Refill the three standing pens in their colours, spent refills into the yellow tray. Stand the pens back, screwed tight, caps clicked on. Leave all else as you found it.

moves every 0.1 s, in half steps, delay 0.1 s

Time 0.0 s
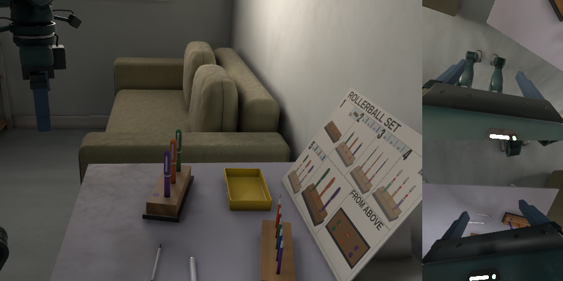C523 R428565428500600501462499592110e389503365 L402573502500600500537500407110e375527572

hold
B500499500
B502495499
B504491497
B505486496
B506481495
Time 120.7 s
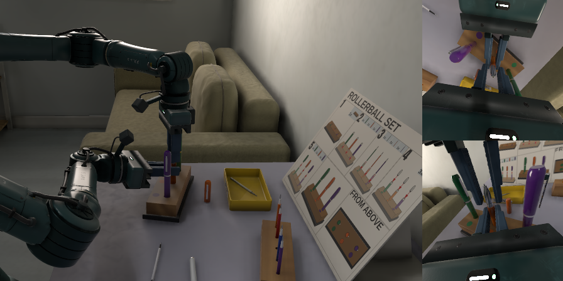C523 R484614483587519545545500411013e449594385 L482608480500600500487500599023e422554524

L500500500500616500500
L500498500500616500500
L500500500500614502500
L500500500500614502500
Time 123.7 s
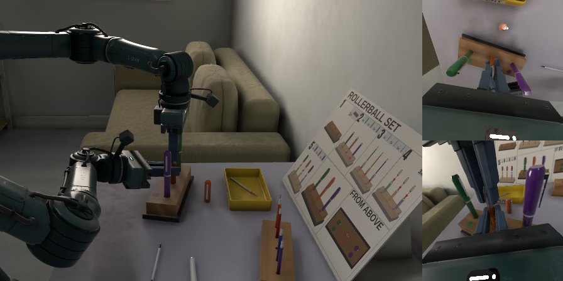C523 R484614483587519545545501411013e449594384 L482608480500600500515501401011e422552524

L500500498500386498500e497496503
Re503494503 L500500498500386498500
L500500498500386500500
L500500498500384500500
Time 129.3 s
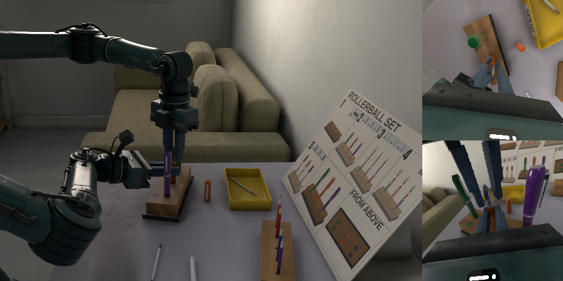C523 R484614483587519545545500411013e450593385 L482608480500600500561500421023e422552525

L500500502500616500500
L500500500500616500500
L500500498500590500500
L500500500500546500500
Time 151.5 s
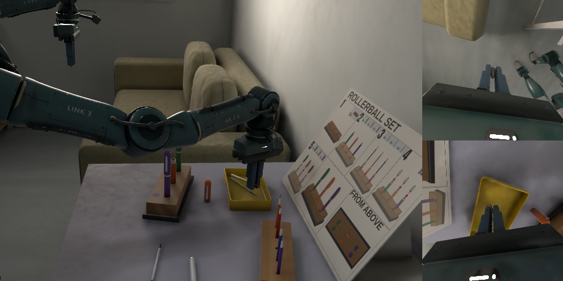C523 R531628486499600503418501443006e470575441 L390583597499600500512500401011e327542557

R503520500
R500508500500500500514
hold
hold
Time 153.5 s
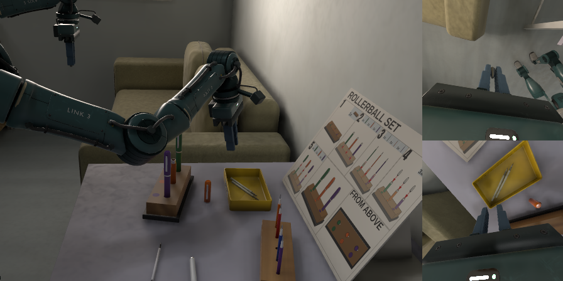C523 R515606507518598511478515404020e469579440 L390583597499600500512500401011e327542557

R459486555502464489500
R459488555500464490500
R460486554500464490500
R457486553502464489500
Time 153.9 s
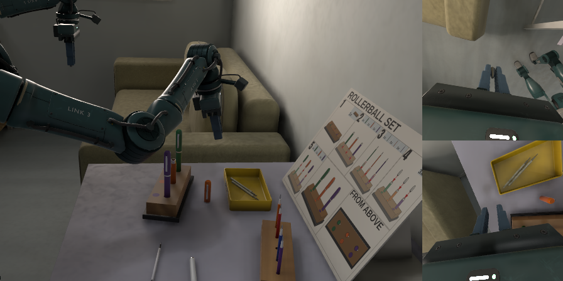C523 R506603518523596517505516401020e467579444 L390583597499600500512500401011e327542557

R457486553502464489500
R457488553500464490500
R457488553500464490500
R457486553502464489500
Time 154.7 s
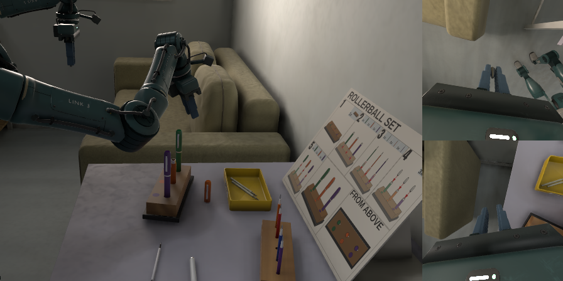C523 R487597541526591532557512419020e463577454 L389583597499600500512500401011e327542557

R456486555502464489500
R455488553502464489500
R457486553502464489500
R457486553500464490500
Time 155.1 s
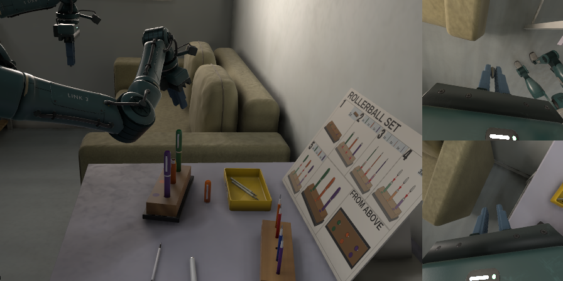C523 R478595552525589539577507437020e460575460 L389583597499600500512500401011e327542557

R457486553500464490500
R458486551503466490500
R465490540501472492500
R476494528501480494500
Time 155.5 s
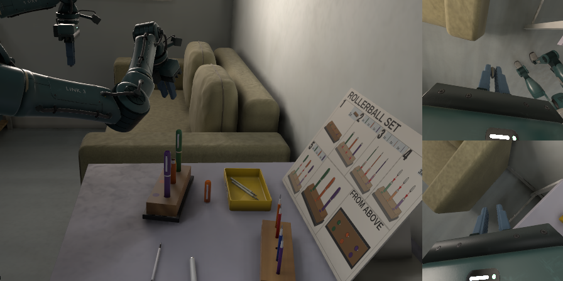C523 R469592562521587545590501457020e456571467 L389583597499600500512500401011e327542557

R488496514
hold
R502500499500500500500
hold
B500500499
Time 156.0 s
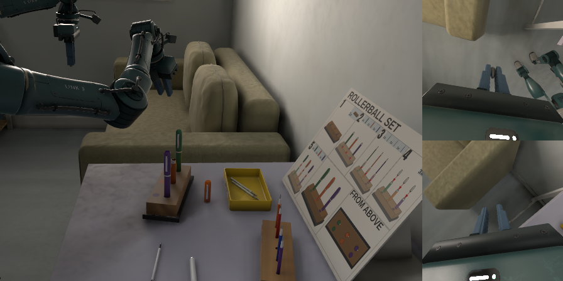C523 R468591564520586546592500461020e456571468 L390583597499600500512500401011e327542557

R500500500 B500498494
B500496483
B500493470
B499491457
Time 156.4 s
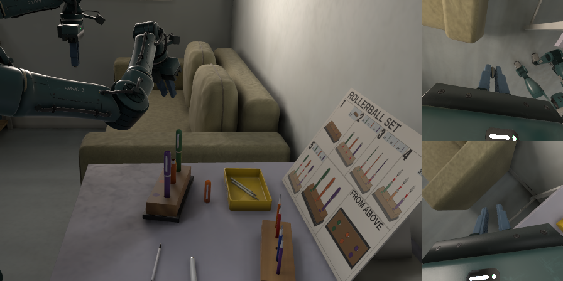C523 R474591557522586545590499457020e458571462 L398583594500600500508500400011e334542557

B499488447
B499486438
B499485431
B498484425
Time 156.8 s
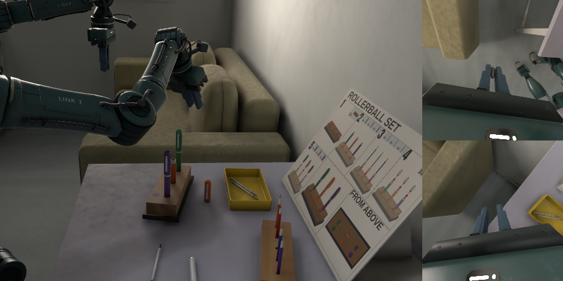C523 R498592530530586541581500442020e465571438 L429583579499600500490500400011e359542554

B498483422
B499482421
B499482422
B498483425
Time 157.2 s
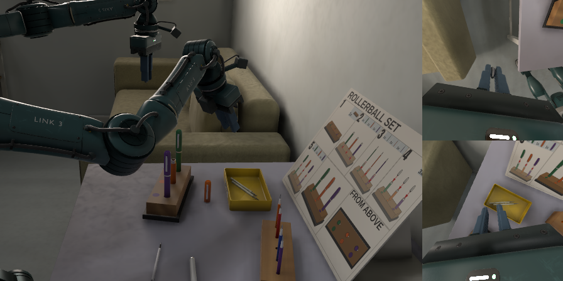C523 R520592488538586533566500425020e467571406 L464583552499600500468500405011e391542544

B498485431
B499487438
B499488447
B500490457
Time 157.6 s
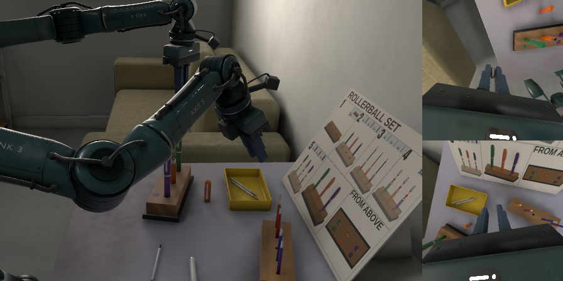C523 R530592451544586525550500414020e463571381 L487583524499600501451500413011e414542530

B500493469
B500496481
hold
hold
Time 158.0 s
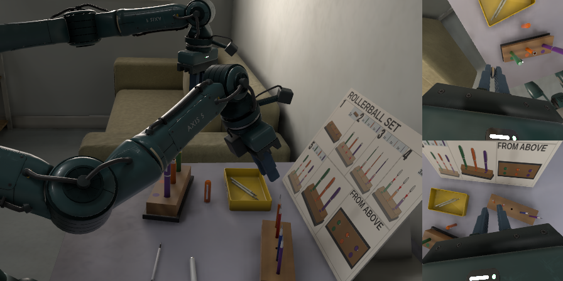C523 R532591438545586523545500411020e461571372 L494583513499600501445500416011e421542524

hold
hold
hold
R502512500
R505524503
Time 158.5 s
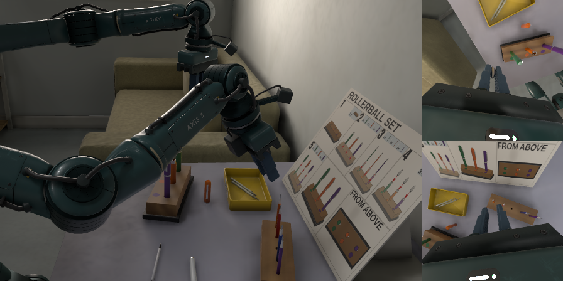C523 R532592438545586522545500411020e461571373 L494583514500600501445500416011e421542524

R505528503
R504522501
R502514500
hold
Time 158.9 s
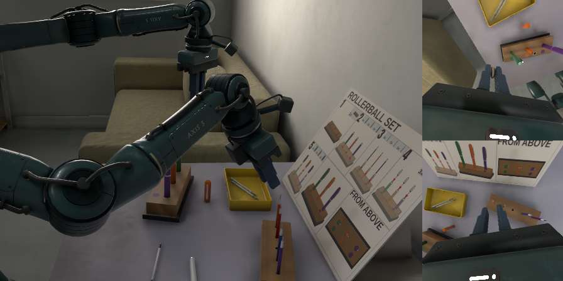C523 R533597439545586522545500411020e460573373 L494583514500600501445500416011e421542524

hold
hold
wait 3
R515518506
R528536513
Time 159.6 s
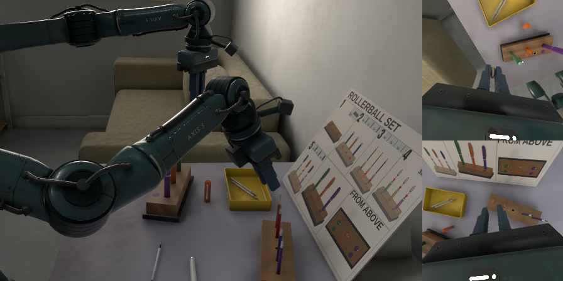C523 R534598439545586522545500411020e460573374 L494583514500600501445500416011e421542524

R531550516
R525550514
R515544508
R507534504
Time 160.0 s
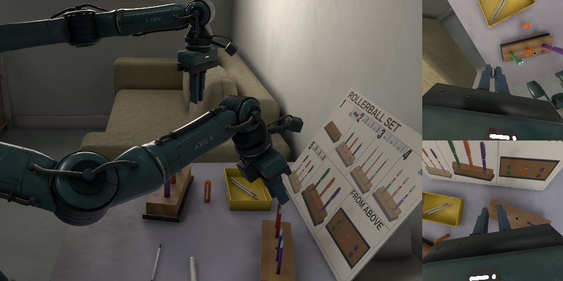C523 R540608442545586522545500411020e459573380 L494583514500600501445500416011e421542524

R502518500
hold
hold
R500500498
R500500498500498500487
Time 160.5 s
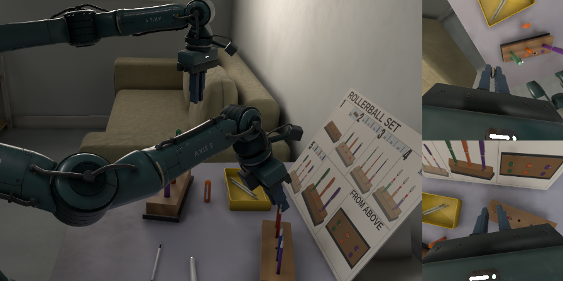C523 R540610442545586522545500410020e459574380 L494583514500600501445500416011e421542524

R500500500
R500500500500500500500
hold
hold
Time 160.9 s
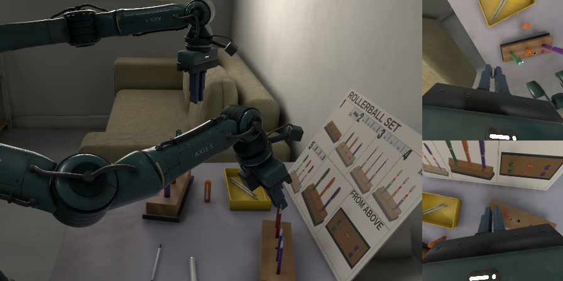C523 R540610442545586523545500411006e459574380 L494583514500600501445500416011e421542524

hold
R500454500 L500500510500498500500
R497410503 L500498518
R476400521 L499498514500498500500
R448428537
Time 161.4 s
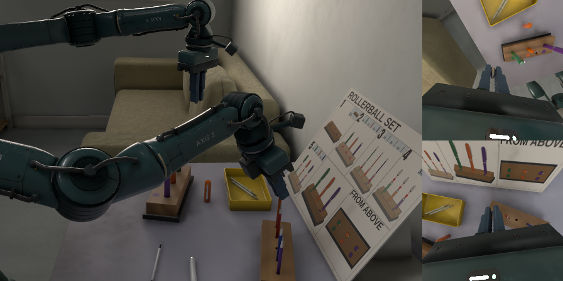C523 R539598443546586523545500411006e461569380 L494583516500600500446500416011e421542525

R428450551
R420462559
R415470564
R415470562
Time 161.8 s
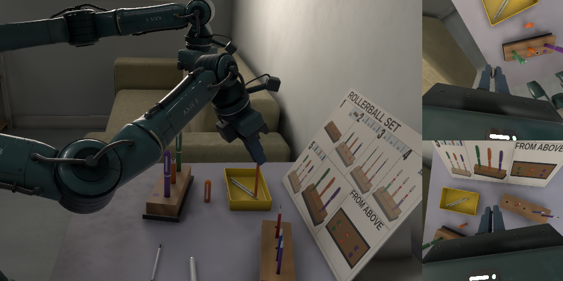C523 R524588453545586523545500411006e460569383 L494583516499600501446500416011e421542525

R413468562500502500500 L500500500
R415468562
R415468562
R415468562
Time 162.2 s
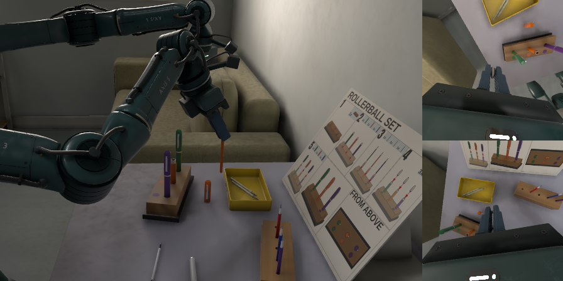C523 R505582466546586522545499410006e458568391 L494583516499600501446500416011e421542525

R413468562
R416472560
R431496549
R450524537500500498500e491500519
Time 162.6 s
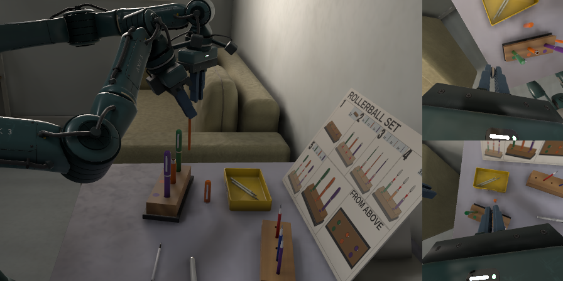C523 R487576479545586522545499411006e455566402 L494583516499600501446500416011e421542525

R475540519
R492536506
R498524500
hold
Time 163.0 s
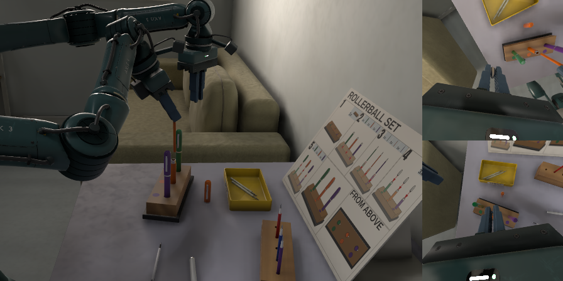C523 R482583482546586522545499410006e454568402 L494583516499600501446500416011e421542525

hold
hold
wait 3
R500506500500500502500
R500514502
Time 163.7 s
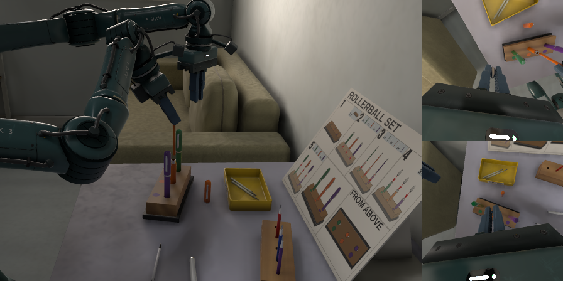C523 R482584482545586522545499411006e454568402 L494583516499600501446500416011e420542525

R500518502
R500516502
R500512500
R500510500
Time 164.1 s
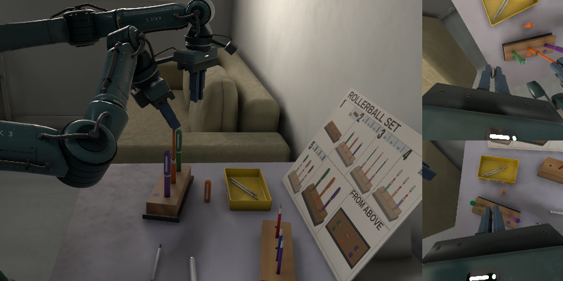C523 R482587483545587522545500411006e454570401 L494583516499600501446500416011e420542525

R500508500
hold
hold
hold
R500524500
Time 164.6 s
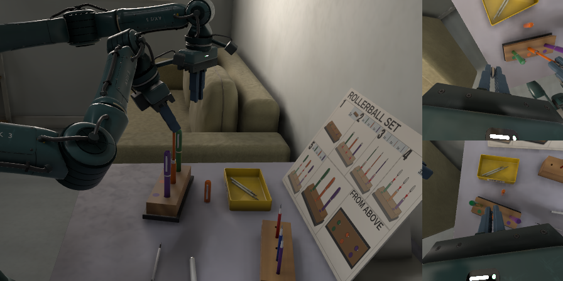C523 R482588483545587522545500411006e453571401 L494583516499600501446500416011e420542525

R500552500
R500568498500498502500
R498568500
R500552500500500500500
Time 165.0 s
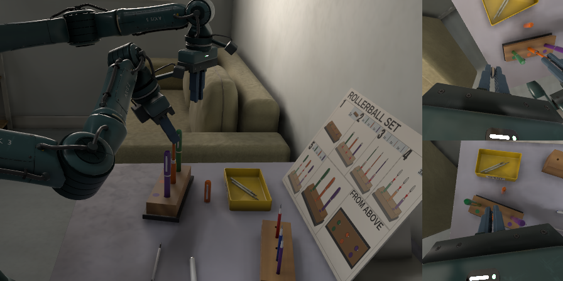C523 R482598483544587522545500411006e452577399 L494583516499600501446500416011e421542525

R500534500
R500516500
hold
hold
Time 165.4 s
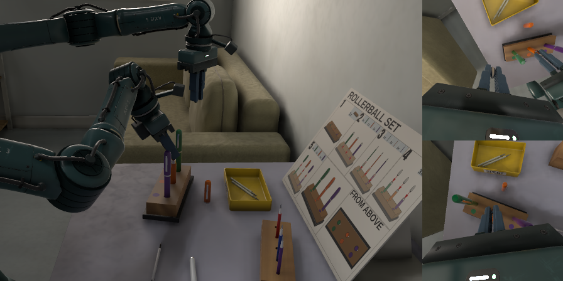C523 R482605483544587522545500411006e451579398 L494583516499600501446500416011e420542525

hold
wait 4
R500498500500500500521
hold
R500500500
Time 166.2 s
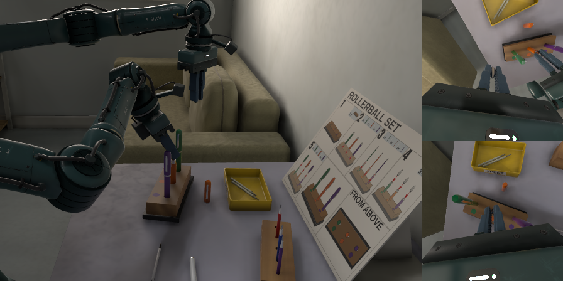C523 R482605483544587522545500411016e451579398 L494583516499600501446500416011e420542525

hold
hold
hold
R500500500503500495504
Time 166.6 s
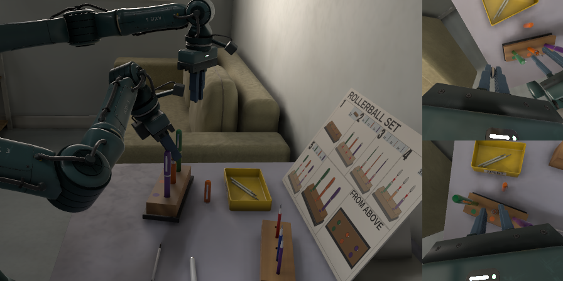C523 R482605483544587522545500411027e451579398 L494583516499600501446500416011e420542525

R500502500507500487500
R502504500511500478500
R502506499513498470500
R502504499516498467500 L495502486500504500500
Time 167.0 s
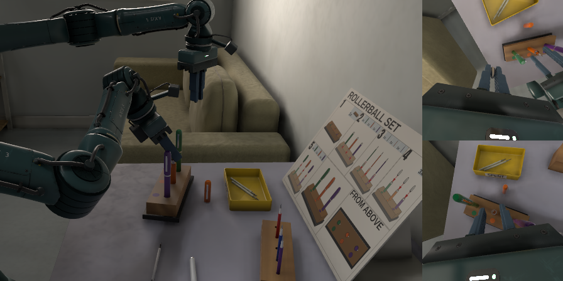C523 R482605483554580527545500411031e452582394 L494583516499600501446500416011e420542525

R502502500517500465500 L487508460500512500500
R500504500517500465500 L479514431500520500500
R500502500517498465500 L472518409500528500500
R502506499517500465500 L469520398500530500500
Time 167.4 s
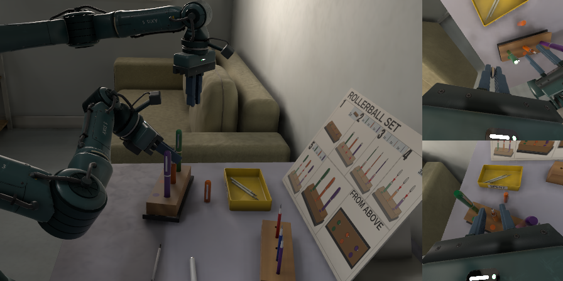C523 R483606482572560536545500411031e451587388 L491585506500600501438500422011e420544526

R502510499517500465500 L467522396500530500500
R502520500517500465500 L469526404498530501500
R503530503519498465500e477536486 L474534418498530501500
R501534504516498469500 L482540444500526502500
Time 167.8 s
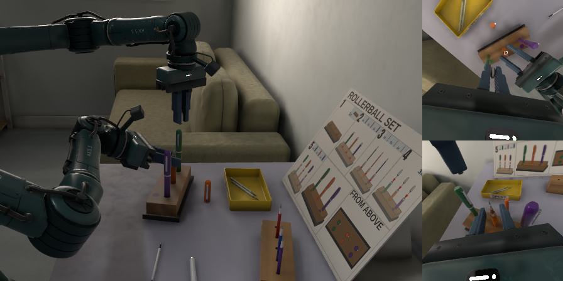C523 R483609482584535542545500410031e448593384 L484590485500600501422500438011e421548524

R501526502512498476500 L492540473500518500500
R500514502508500485500 L496532493500510500500
hold
L500504500
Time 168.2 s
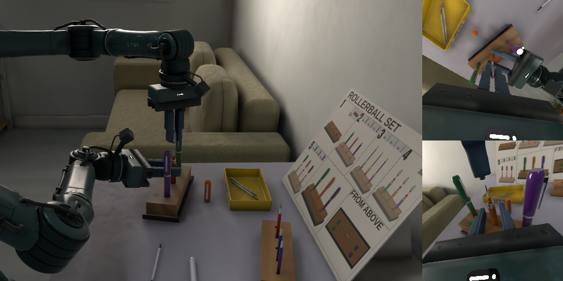C523 R484614483588519544545500411031e445596384 L482597480499600501415500447011e422551523

hold
hold
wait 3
R502500499 L502510500
R502500499500500500470 L502520499
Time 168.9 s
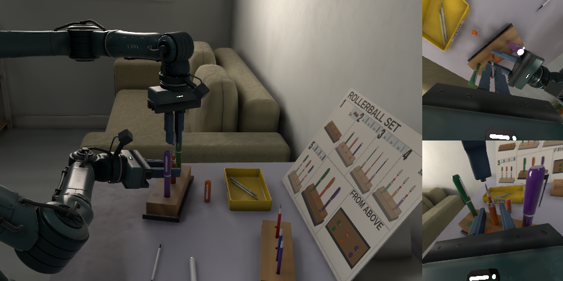C523 R484614483588519544545500410031e445596384 L482598480500600501415500447011e422551523

L500524498
L500520500
L500514500
hold
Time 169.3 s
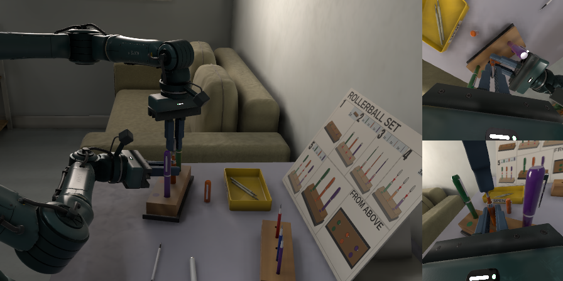C523 R484614483588519544545500411013e445596384 L482602480499600501415500447011e422553523

L500500500
hold
hold
hold
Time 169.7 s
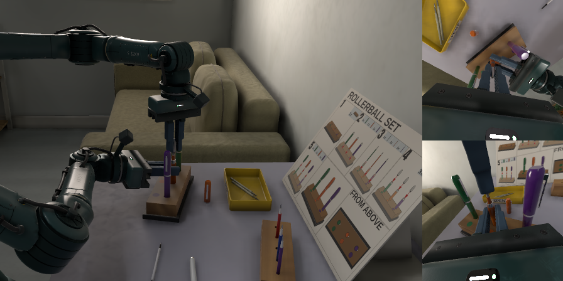C523 R484614483588519544545500411013e445596384 L482602480499600501415500447011e422553523

hold
R500502498
R501502496498500500500
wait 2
L501504502
L503508505
L503512503
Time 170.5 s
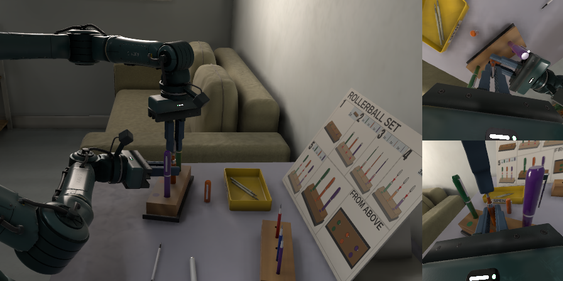C523 R484614483588519544545500411013e445596384 L483603480499600501415500447011e422553523

L502510500
L499508498
L497506497
L495504497
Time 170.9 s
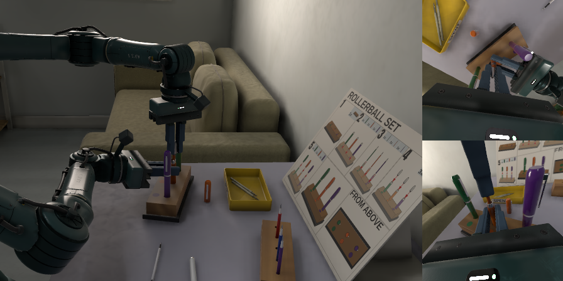C523 R484614483588519544545500411013e445596384 L483604480500600501415500447011e422554523

L495504497
L495504495
L495506495
L499508498
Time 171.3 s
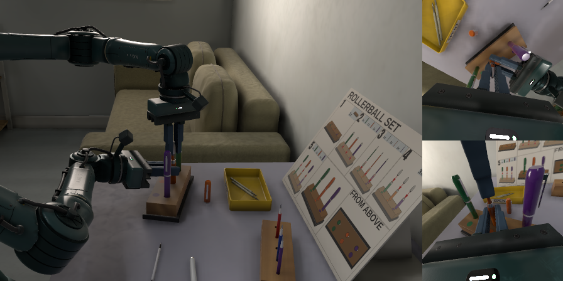C523 R484614483588519544545500411013e445596384 L482604479500600501415500447011e421554523

L505510503
hold
hold
hold
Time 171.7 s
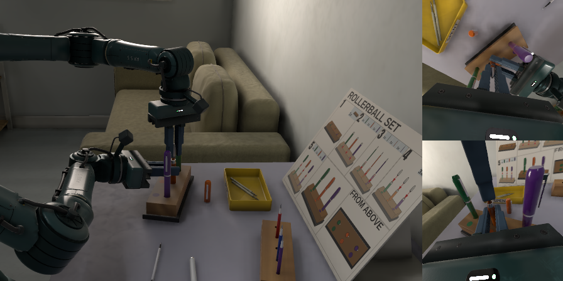C523 R484614483588519544545500411013e445596384 L482606480499600501415500447011e421555523

L500506500
L500514500500508500500
L500512500500548500500
L500504502500590500500
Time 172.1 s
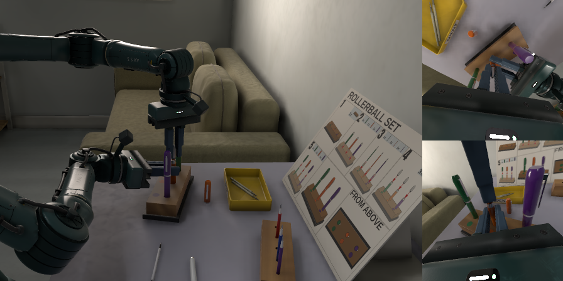C523 R484614483588519544545500411013e445596384 L482607480500600501412500452011e421555523

L500502502500610500500
L500502502500614502500
L500502502500614502500
L501502502500614500500
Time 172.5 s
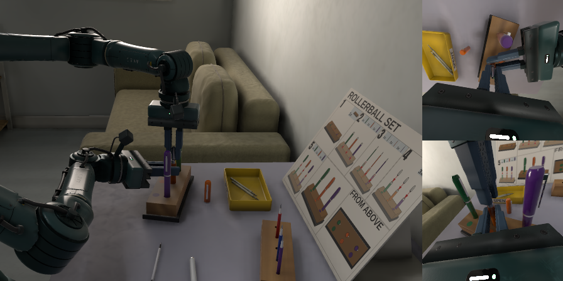C523 R484614483588519544545500411013e445596384 L482608480499600500404499529011e421555524

L502502500500614500500
L502502500500616500500
L502502500500616500500
L502502500500614500500
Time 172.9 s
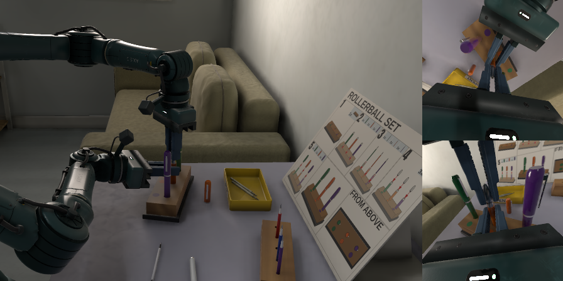C523 R484614483588519544545501411013e445596384 L482608480500600500457500590011e421554524

L502502500500614500500
L502502500500616502500
L502502499500616502500
L502502499500614500500
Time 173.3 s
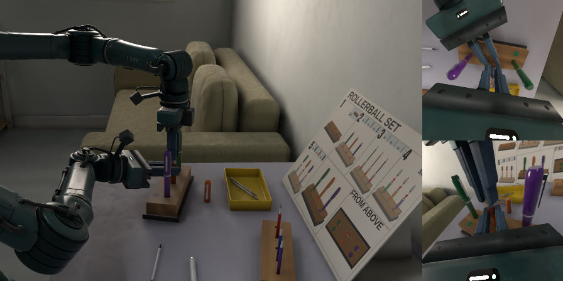C523 R484614483588519544545501411013e445596384 L482608480499600500538500592011e421553524

L502502499500616500500
L500502498500616500500
L500502498500616500500
L500502498500616500500
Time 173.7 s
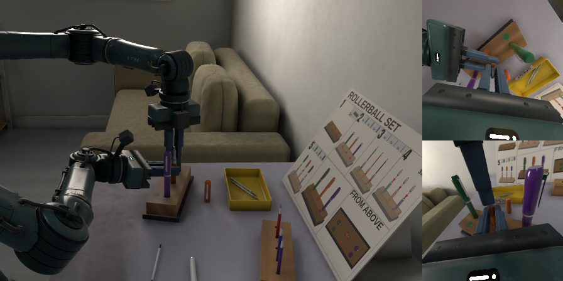C523 R484614483588519544545501411013e445596383 L482608480500600501594500534011e421552524

L501502496500616502500
L501502496500614502500
L501500496500614502500
L499500498500616502500
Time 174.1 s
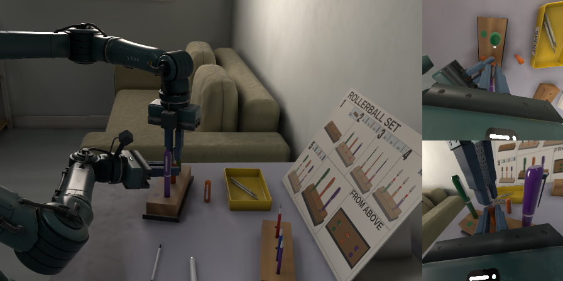C523 R484614483588519544545501411013e445596383 L482608480500600501588500453011e421552524

L499500498500616502500
L499500498500616502500
L499500498500616502500
L498500500500608502500
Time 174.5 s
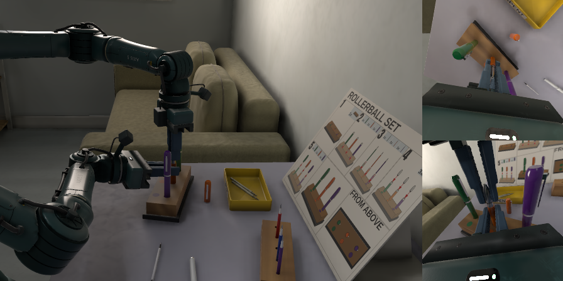C523 R484614483588519544545501411013e445596383 L483608480500600501524501403011e421552524

L498500500500568502500
L498500500501526502500
hold
hold
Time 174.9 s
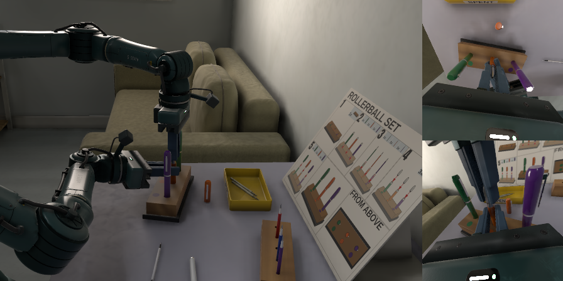C523 R484614483588519544545501411013e445596383 L482608480500600501483501402011e421551524

L498500500500500502512
hold
hold
hold
